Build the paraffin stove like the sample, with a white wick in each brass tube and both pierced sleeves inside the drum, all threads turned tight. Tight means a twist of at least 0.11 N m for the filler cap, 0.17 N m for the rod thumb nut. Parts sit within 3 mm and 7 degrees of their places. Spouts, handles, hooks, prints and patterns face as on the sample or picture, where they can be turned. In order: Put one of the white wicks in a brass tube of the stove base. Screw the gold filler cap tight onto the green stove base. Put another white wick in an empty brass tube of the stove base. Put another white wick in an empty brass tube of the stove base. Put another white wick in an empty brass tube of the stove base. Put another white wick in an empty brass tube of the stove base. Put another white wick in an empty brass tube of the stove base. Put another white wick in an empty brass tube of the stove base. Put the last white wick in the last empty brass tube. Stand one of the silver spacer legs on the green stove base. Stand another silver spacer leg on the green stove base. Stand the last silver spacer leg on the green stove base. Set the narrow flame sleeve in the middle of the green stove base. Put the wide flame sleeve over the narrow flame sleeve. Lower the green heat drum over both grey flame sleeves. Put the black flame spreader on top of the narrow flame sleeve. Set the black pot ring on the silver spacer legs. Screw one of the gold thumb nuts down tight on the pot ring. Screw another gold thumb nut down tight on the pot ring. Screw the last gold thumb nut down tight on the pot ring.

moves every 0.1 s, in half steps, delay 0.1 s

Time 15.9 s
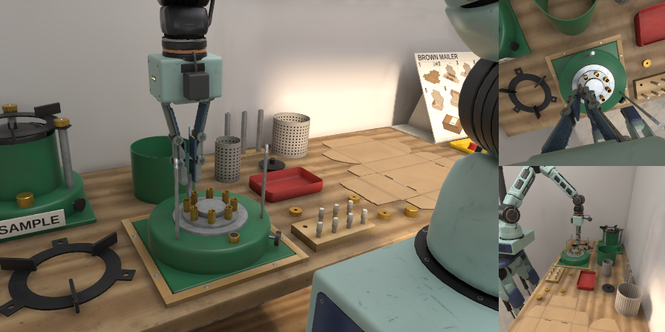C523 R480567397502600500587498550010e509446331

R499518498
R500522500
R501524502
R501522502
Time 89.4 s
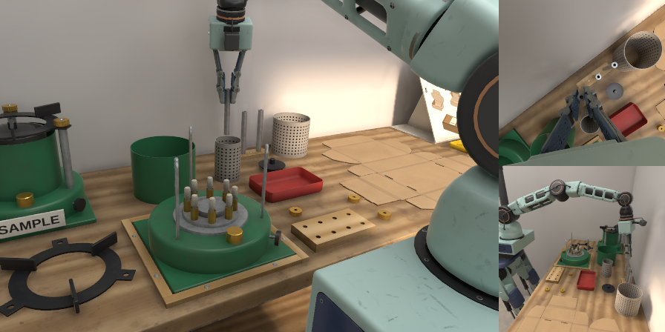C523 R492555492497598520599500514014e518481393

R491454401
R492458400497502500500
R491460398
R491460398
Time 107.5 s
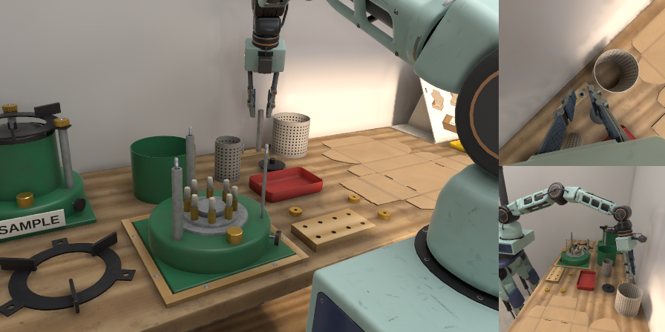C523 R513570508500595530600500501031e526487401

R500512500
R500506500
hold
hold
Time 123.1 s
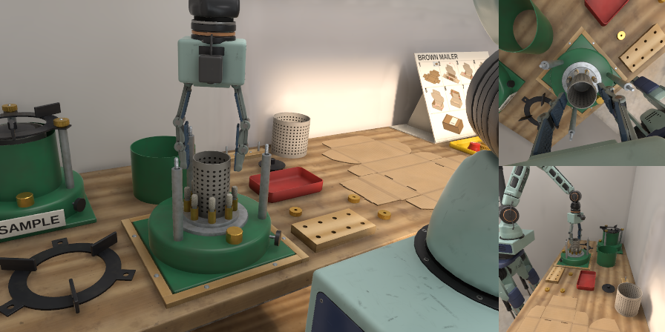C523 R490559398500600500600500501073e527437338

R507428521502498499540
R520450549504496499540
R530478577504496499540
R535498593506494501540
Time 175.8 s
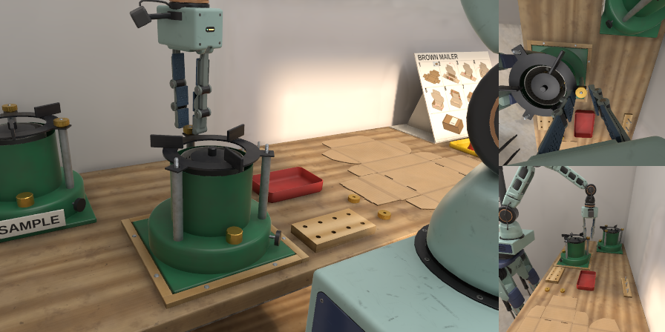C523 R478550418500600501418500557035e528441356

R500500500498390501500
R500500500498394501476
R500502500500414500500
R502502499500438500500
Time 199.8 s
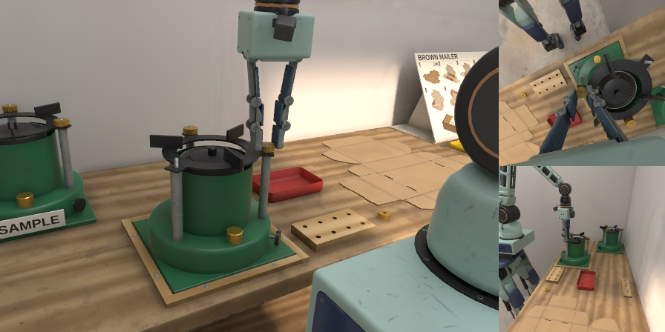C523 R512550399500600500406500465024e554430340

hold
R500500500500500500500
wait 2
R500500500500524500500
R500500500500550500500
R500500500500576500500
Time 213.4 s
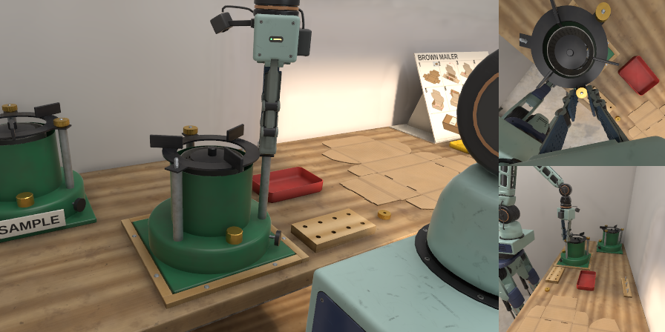C523 R512551399501600500512500599024e552430341

R498500501500606500500
R498500501501604502500
R501500502500588500500
R500500500500570500500
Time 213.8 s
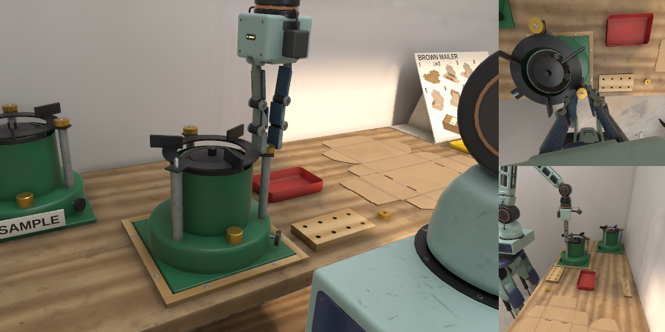C523 R512551399500600500578500562024e552430340

R500500500500562500500
R500500500500560500500
R500500500500560500500
R500500500500560500500
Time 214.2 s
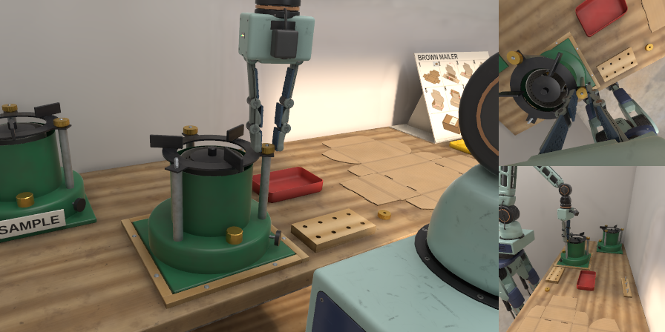C523 R512551399500600499598500520023e552430340

R500500500500560500500
R500500500500560500500
R500500500500546500500
R500500500500486500500
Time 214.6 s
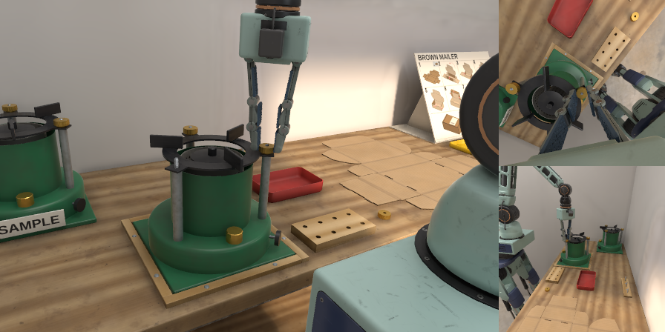C523 R512551399500600500597500477024e552430340

hold
hold
hold
hold
R500500500500514500500
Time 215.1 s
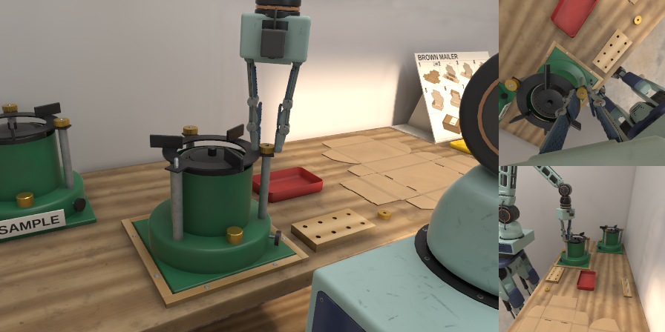C523 R512551399500600500599500487023e552430340

R500500500500528500500
R500500500500524500500
hold
hold
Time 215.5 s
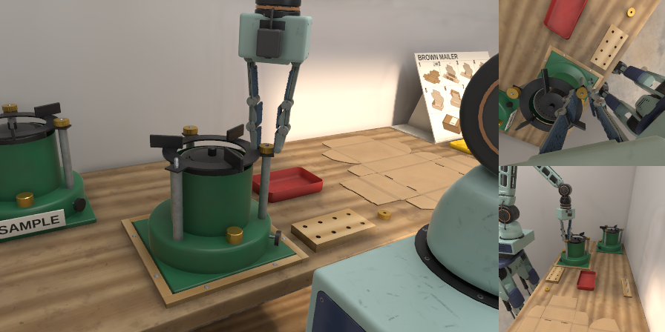C523 R512551399500600500597500474024e552430340

R500500500500502500513
hold
hold
hold
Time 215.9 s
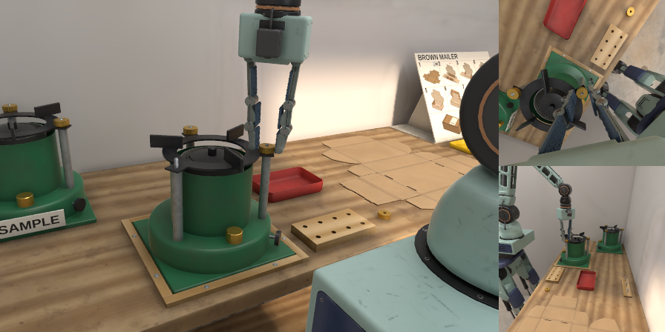C523 R512551399500600500596500474035e552430340

R500496500
R501482502
R507466502500498500500
R531462513500490500500
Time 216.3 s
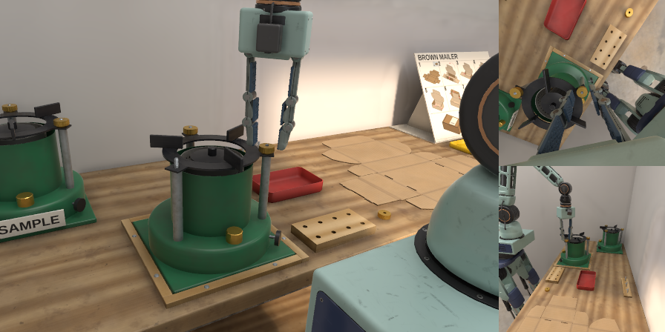C523 R512548399500600500596500474037e552430339

R557470525500480500503
R578498534500472500500
R587528537500468500500
R587552537500468500500
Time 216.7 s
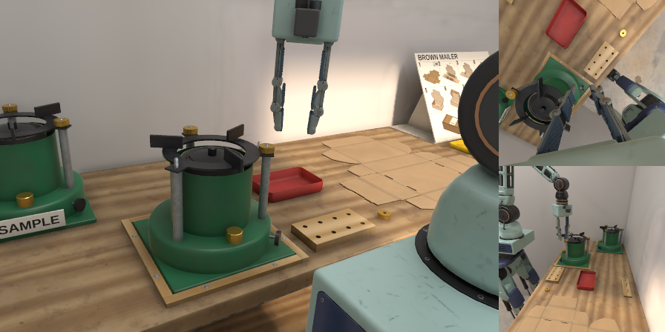C523 R526545405499600500599501490040e557429336

R581562535502472499500
R581566535500472497500
R582568533500472497500
R582568533502472499500
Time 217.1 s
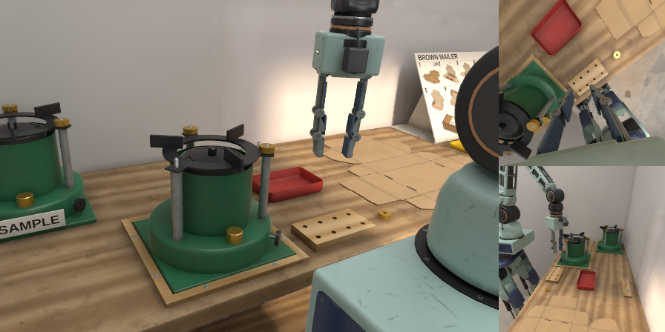C523 R544559413500600499599501512040e555431346

R581566532502470499500
R581564535502470499500
R579566536502472499500
R579566533502472499500
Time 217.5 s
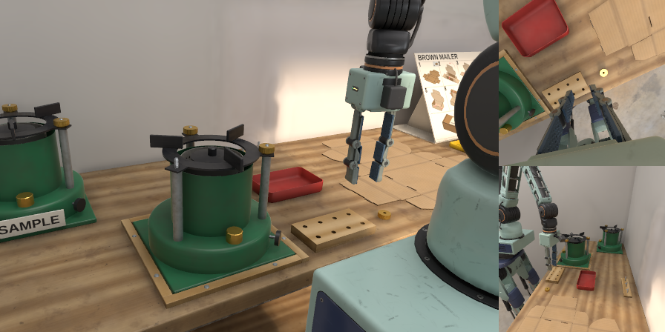C523 R562574420499600499594501533040e556436361

R575562531502472499500
R559548524502478499500
R538532515502486499500
R518514509
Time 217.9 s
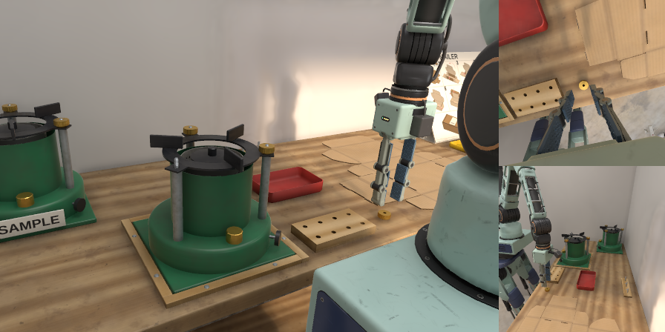C523 R576586426499600499587501549040e563444376

hold
hold
hold
hold
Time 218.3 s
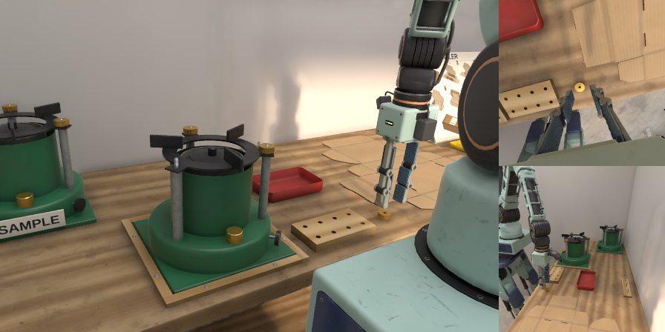C523 R577587427500600500586500551040e565445378

R494514502
R490528503
R491528502
R498520501
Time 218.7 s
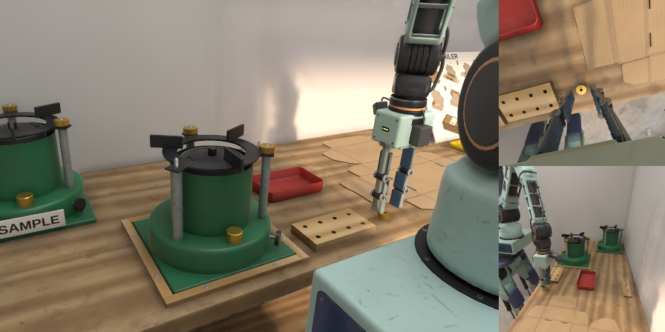C523 R576591427500600499586500551040e564447380

R502516499
R502514499500500500471
R500508500
hold
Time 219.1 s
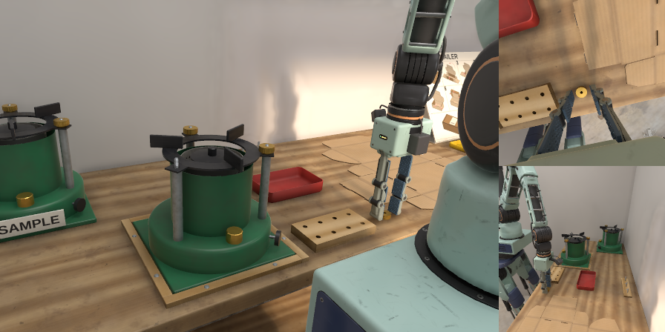C523 R576594427500600500586500551038e565449383

R500502500
hold
hold
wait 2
R495484497500494500500
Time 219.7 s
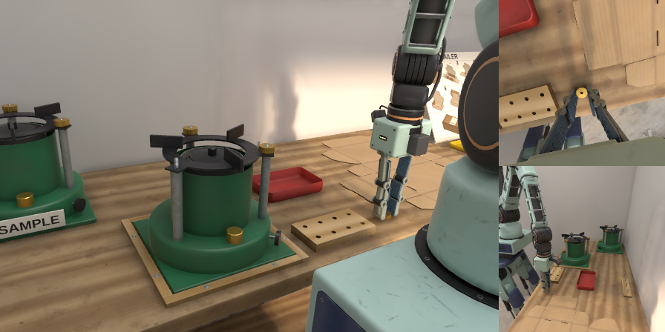C523 R576594427500600500586500551024e565449383

R484464493500484500500
R459444482500462500500
R436434470498438501500
R423430463498426501500
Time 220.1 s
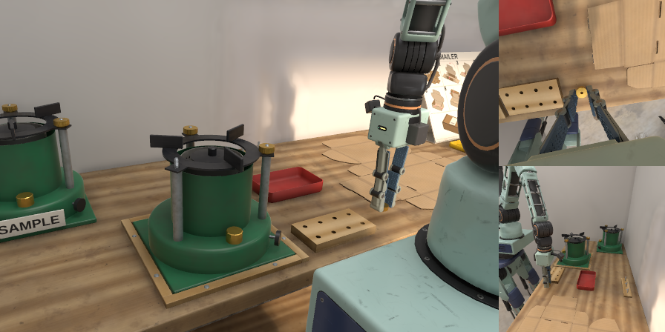C523 R572587425500600500578500563024e563444376

R421432461498422501500
R421432461498420501500
R421434461498422501500
R421434461498422501500
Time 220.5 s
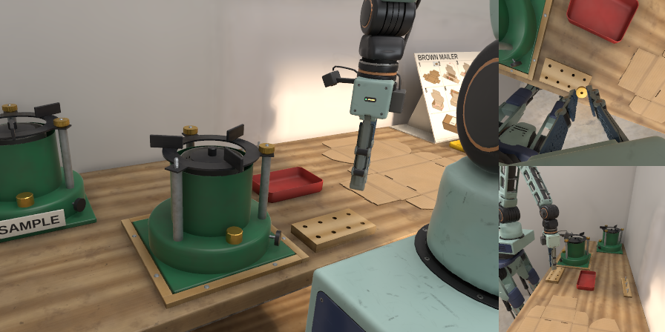C523 R555572417500600500530499595024e561435360

R420432463498420501500
R420432463498422501500
R421434464498424501500
R418432464498420501500
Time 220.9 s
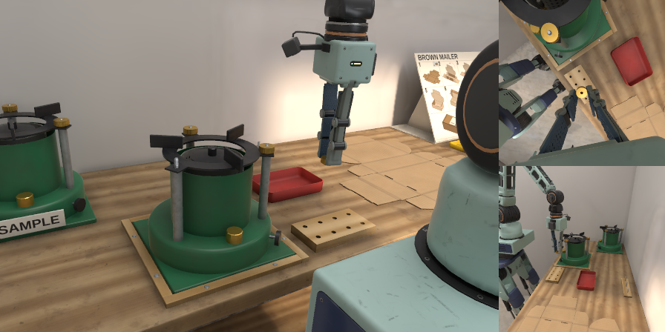C523 R538557409501600501472500596024e559430345

R418436461498420501500
R416452461498418501500
R412470459498414501500
R409486459498410501500
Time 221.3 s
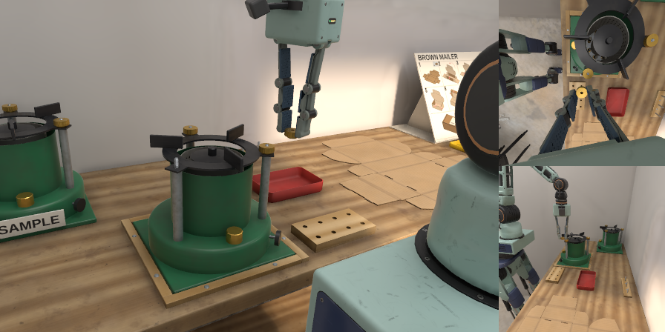C523 R520543400501600501421500561024e558429335

R409494456498408501500
R409498456498410501500
R409500456498410501500
R409510456498410501500
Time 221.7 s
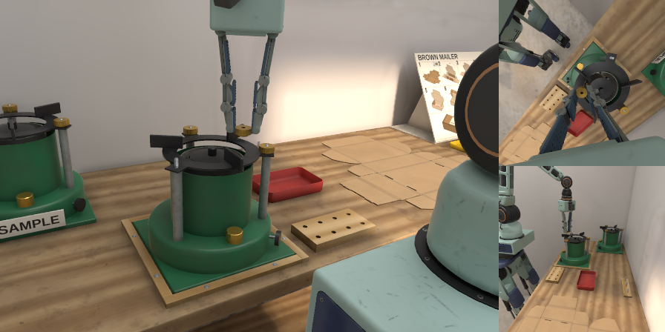C523 R499541390501600500400501497024e555429337

R413520458498414501500
R432520468500432503500
R457514479500456503500
R478508489500478503500
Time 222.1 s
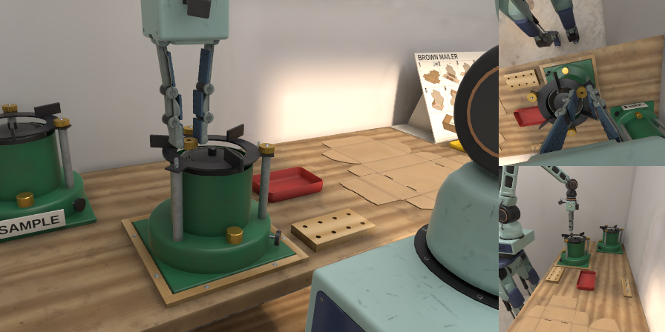C523 R481544381501600500420501440024e548431345

hold
hold
hold
R502504499500500500500
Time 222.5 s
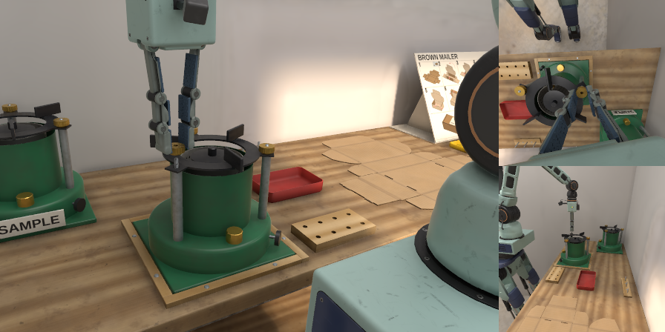C523 R478545380500600500427500432024e547432346

R502508499
R502510499
R502510499
R500510500
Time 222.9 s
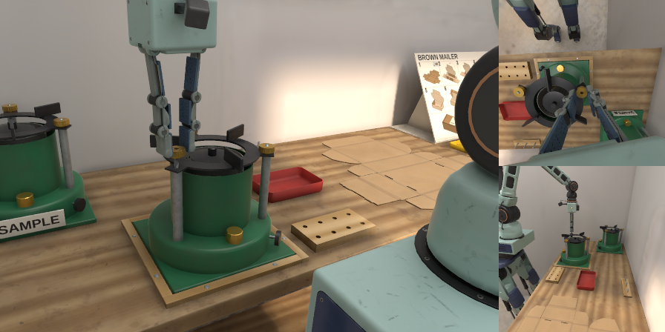C523 R479547380500600500427500432024e547432347

R500508500
R500504500
hold
hold
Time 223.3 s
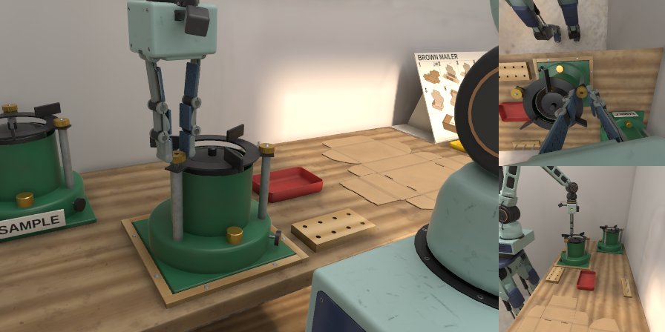C523 R479548380500600500427500432024e546433348

R500504500
R500508500
R500510500
R501506502500504500500
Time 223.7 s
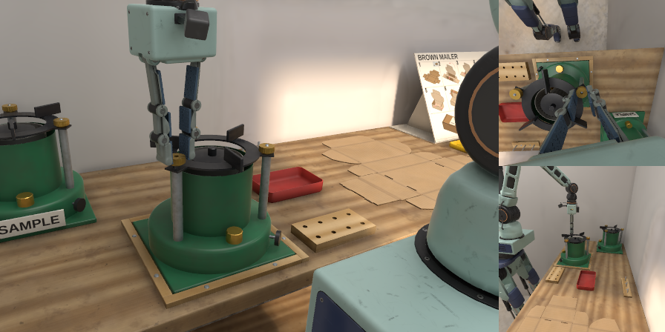C523 R479550380500600500427500432024e546433348

R501504502500522500500
R501504502500548500500
R501504502500576500500
R501504502502598499500
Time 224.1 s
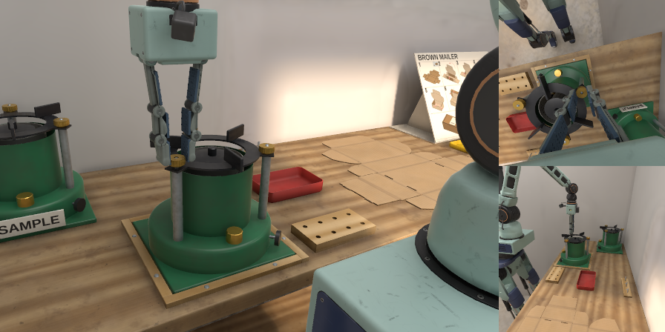C523 R479550380499600500412500452024e546433348

R501504502500610497500
R501504502500612500500
R500504500500610500500
R500504500500610500500
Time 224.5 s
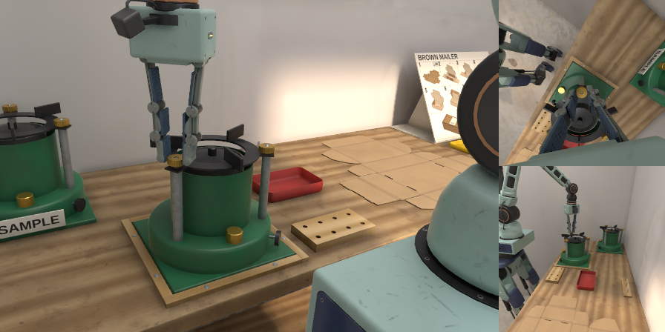C523 R479550380500600500405500530024e544432346

R498504501500612500500
R498504501500612500500
R498504501500612500500
R498504501500610500500
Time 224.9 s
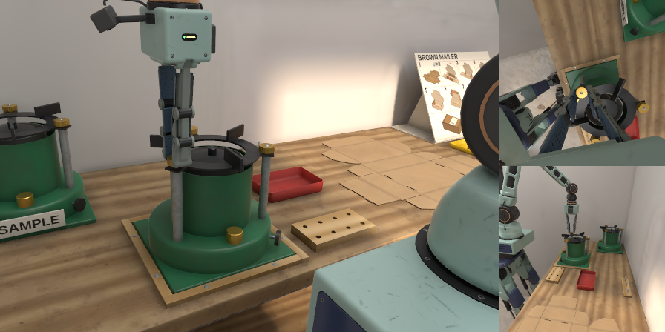C523 R479550380500600500457500590024e543432344

R498504501500612500500
R498504504500610500500
R498504504500612500500
R498504504502610499500
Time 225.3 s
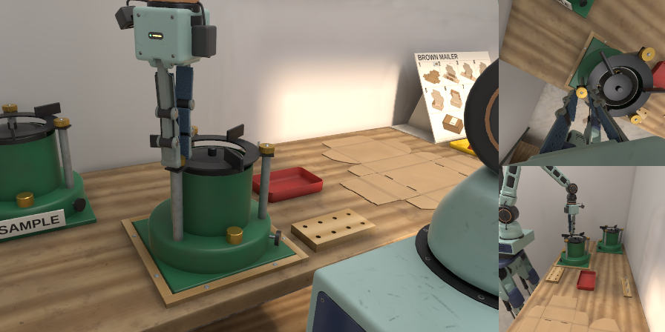C523 R479550379500600499538501593024e542432342

R498504504502610499500
R498504504501610502500
R499502506501612502500
R501502504500612500500
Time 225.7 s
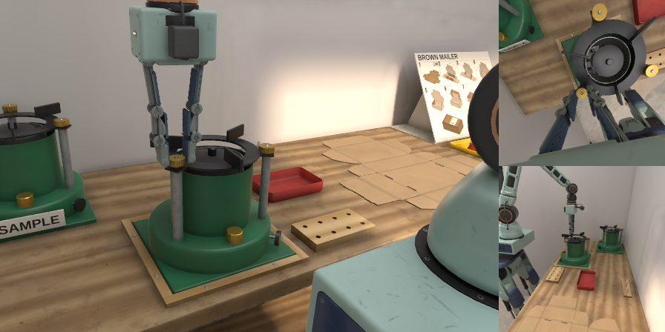C523 R479550380500600500594500535024e541432341

R500502503500612500500
R500502503502610499500
R500502503502612499500
R500502503500610500500
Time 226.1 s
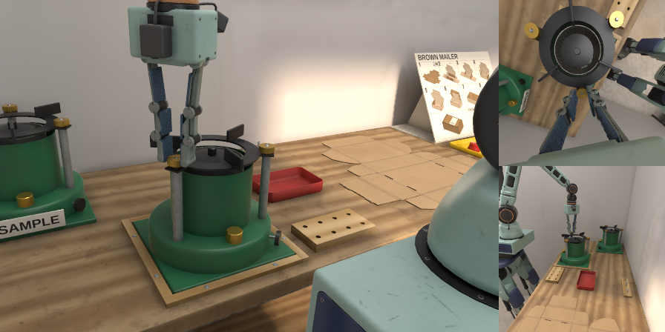C523 R479550380500600500589500454024e540432340

R500502503501610502500
R500502503503612500500
R500502503502612499500
R498502504500606500500
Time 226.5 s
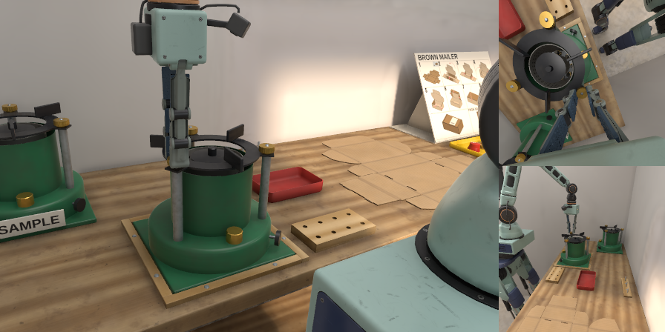C523 R479550379500600500526500404023e539432338

R498502504500586500500
R498502504501560502511
R498502504501512502500
R500500503500464500500
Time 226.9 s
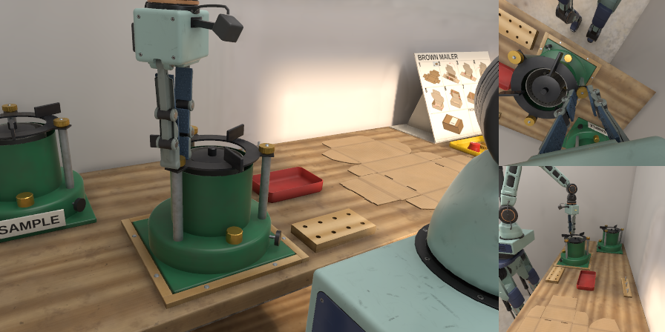C523 R479551380500600500473500404032e539432337

R500498500500426500500
R502498499500402500500
R502498499500394500500
R500500500500392500500
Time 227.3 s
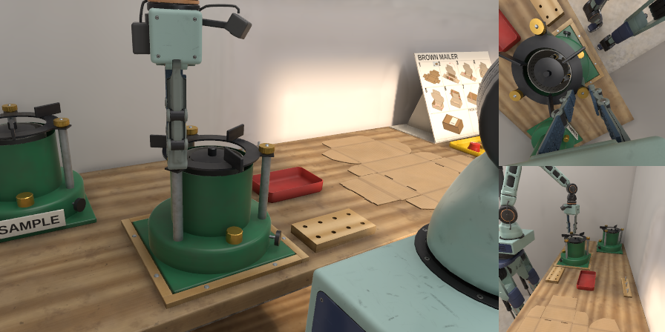C523 R479550380500600500531500405035e539432338

R498500501500390500500
R500498500500390500500
R500498500500390500500
R500498500500390500500
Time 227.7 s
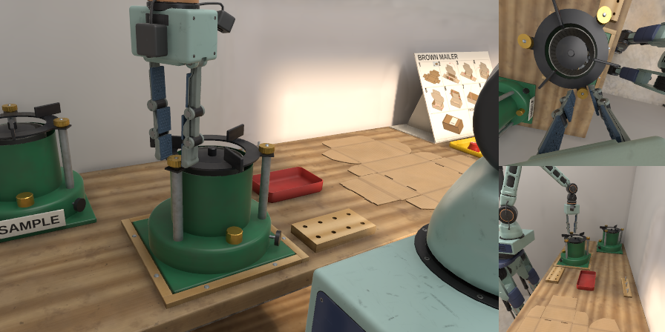C523 R479550380500600500591500459035e540432339

R500500500500390500500
R500500500500390500500
R500500500500390500500
R500500500499390498500
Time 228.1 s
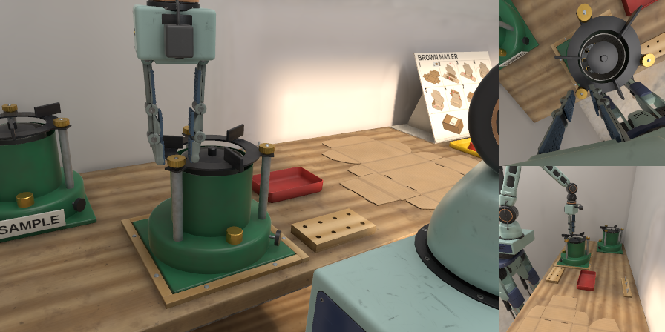C523 R479550380500600500592500539035e541432340

R500500500499390498500
R500500500498390501500
R500500500498392501500
R500500500500392500500
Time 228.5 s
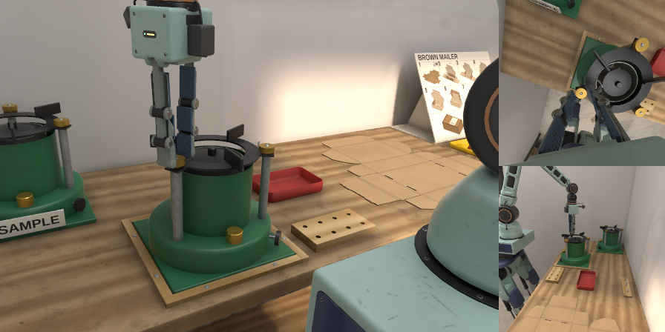C523 R479550380500600500533500594035e542432342

R500500500500390500500
R500500500500390500500
R500500500500390500500
R500500500500392500500
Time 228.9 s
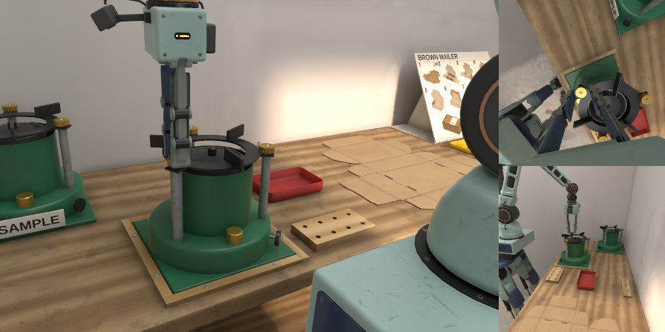C523 R479550380500600500453500588035e543432344

R500500500500390500500
R500502500498390501500
R500502500498390501500
R500500500500392500500
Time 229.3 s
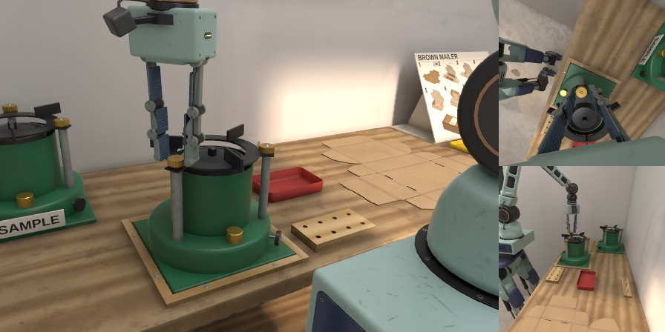C523 R479550380500600500403500525035e544432346

R500500497500390500500
R499500498500394500476
R500500500500414500500
R500500500500438500500
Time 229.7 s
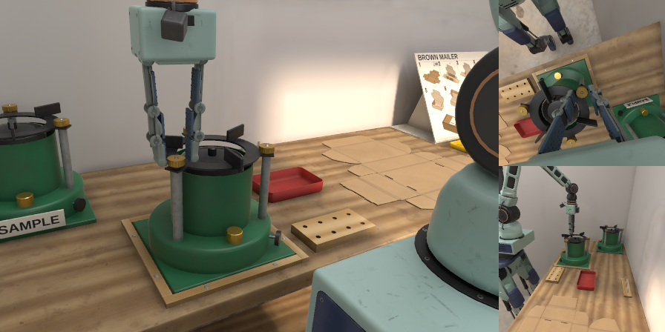C523 R478550380500600500414500449029e545433348

R503500500500466500500
hold
hold
R503500500500524500500
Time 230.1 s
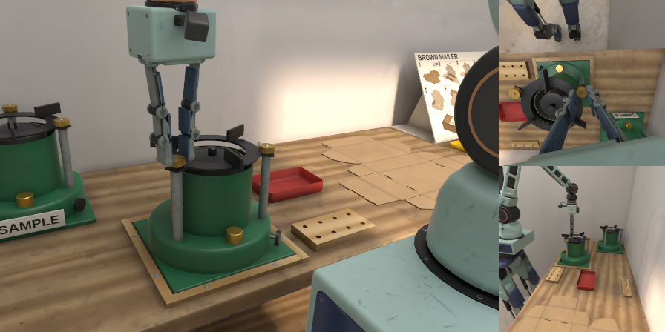C523 R478550380500600501427500431023e546433349

R501500502500552500500
R501500502500580500500
R501500502500600500500
R501500502500608500500
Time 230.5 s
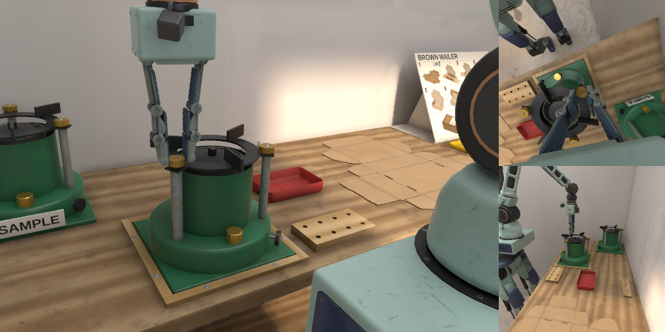C523 R479550380500600500405500469023e545433348

R500500500500610500500
R500500500500610500500
R500500500500610500500
R498500501500610500500
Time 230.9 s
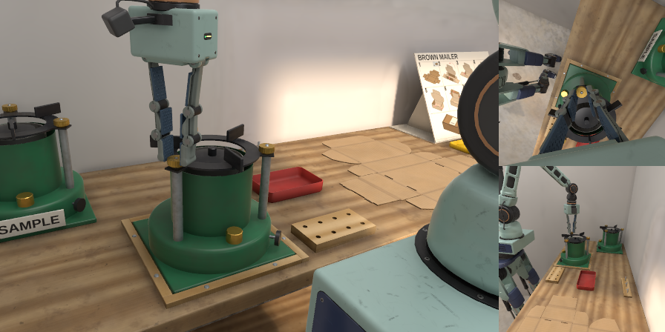C523 R479550380500600500413500549023e544432345

R498500501500610500500
R498500501502610499500
R498500501502610499500
R497500503500610500500
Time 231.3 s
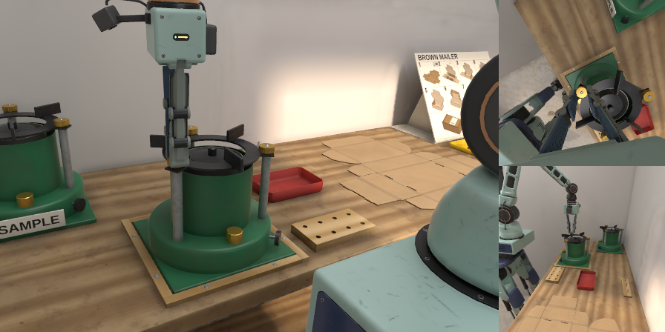C523 R479550380500600500478500597023e543432344

R497500503500608500500
R498500504500610500500
R498500504501610502500
R498500504501610502500
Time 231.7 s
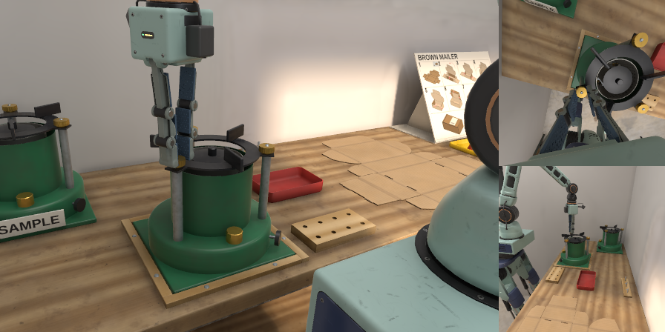C523 R479550379501600499556500583023e542432342

R498500504503610500500
R499500506502612499500
R499500506500610500500
R499500506502610499500
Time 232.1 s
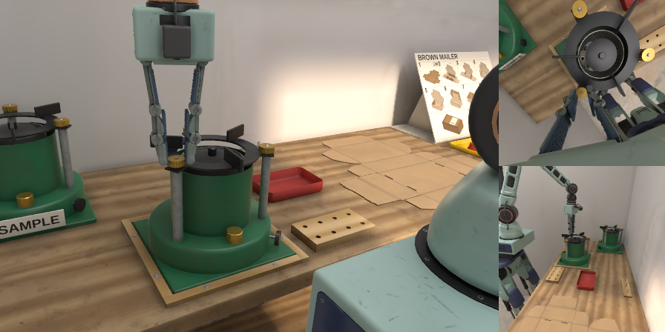C523 R479550379500600499599500515023e541432341

R499500506503610500500
R499500506503610500500
R501500507502610499500
R502500506502610499500
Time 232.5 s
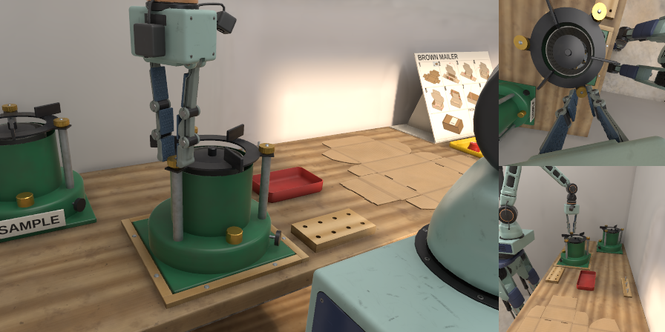C523 R478550379500600499578500437023e540432339

R502500506502610499500
R502500506502610499500
R502500506502606499500
R501500504502588499500
